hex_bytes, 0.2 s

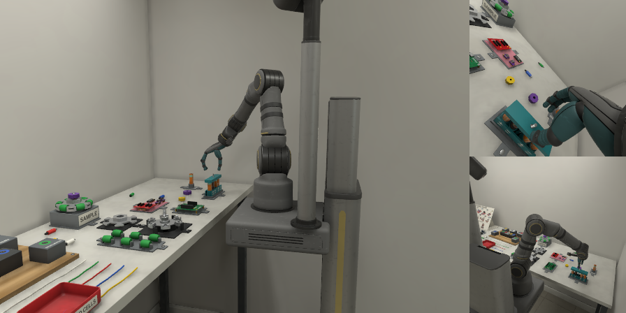R -95 315 1625, 0 100 0, -96 0 28, 46, tips 13 10 105, 20 69 106, 6 69 105. Base. Camera 436, 0 16 99, 100 0 0

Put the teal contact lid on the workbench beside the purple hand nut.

7FE8008708008008006E4800800800800800800800800800800800800
